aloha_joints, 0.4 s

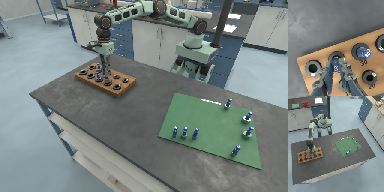R joints 27 63 29 38 -25 76 -13, 720 -203 113, 14 0 -99, 7 -100 1, 15. Torso joints 336. Base. Camera 1169 498 617, -57 -50 -65, -66 75 -1
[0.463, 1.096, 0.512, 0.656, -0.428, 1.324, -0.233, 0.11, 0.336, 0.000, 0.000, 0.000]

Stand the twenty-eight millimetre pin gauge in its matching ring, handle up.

[0.478, 1.095, 0.505, 0.731, -0.430, 1.246, -0.220, 0.00, 0.336, 0.000, 0.000, 0.000]
